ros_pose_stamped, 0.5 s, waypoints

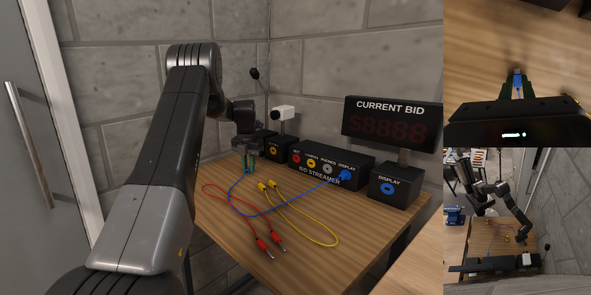R 776 -39 16, 8 -3 -100, -36 -93 0, 20. Base. Camera -74 -157 420, 91 23 -35, 23 -97 -5
pose: {position: {x: 0.7758, y: -0.0388, z: 0.0163}, orientation: {x: 0.982, y: -0.184, z: 0.042, w: 0.008}}
gripper: {position: 0.0198}
base: {forward: 0.0000, left: 0.0000, turn_left: 0.000}

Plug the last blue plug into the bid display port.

pose: {position: {x: 0.7743, y: -0.0394, z: 0.0198}, orientation: {x: 0.944, y: -0.180, z: 0.270, w: 0.055}}
gripper: {position: 0.0158}
